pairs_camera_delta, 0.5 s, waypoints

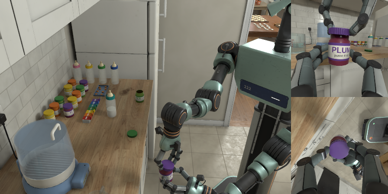R 85 261 994, -6 86 51, 77 -29 57, 44, tips 0 -33 145, 12 27 146, -12 30 146. L 89 314 1020, -90 -40 18, 36 -46 81, 47, tips 0 31 145, 12 -33 146, -12 -33 146. Camera 1753, 0 -86 -51

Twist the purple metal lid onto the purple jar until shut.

R: position x=-6 y=+0 z=+2 rotation rx=+0.5 ry=-0.8 rz=+1.3 grip=-15 thumb thumb_x=+0 thumb_y=+24 thumb_z=-7 index index_x=+0 index_y=-18 index_z=-5 middle middle_x=+0 middle_y=-20 middle_z=-6 | L: position x=+0 y=+1 z=+1 rotation rx=+0.1 ry=+0.0 rz=-0.1 grip=-15 thumb thumb_x=+0 thumb_y=-23 thumb_z=-8 index index_x=+0 index_y=+20 index_z=-5 middle middle_x=+0 middle_y=+20 middle_z=-5
